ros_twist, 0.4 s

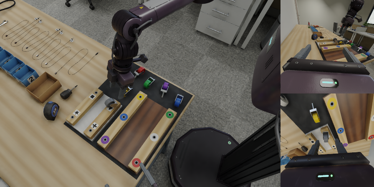R 553 111 141, 14 22 -96, -85 52 -1, 54. L 378 386 144, 81 -58 -7, -57 -82 4, 110. Camera 289 469 817, 22 -48 -85, -91 -41 0

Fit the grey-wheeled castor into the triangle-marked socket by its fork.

right_twist: {linear: {x: -0.051, y: -0.017, z: 0.045}, angular: {x: 0.00, y: 0.00, z: 0.00}}
right_gripper: {position: 0.054}
left_twist: {linear: {x: 0.000, y: 0.000, z: 0.000}, angular: {x: 0.00, y: 0.00, z: 0.00}}
left_gripper: {position: 0.110}
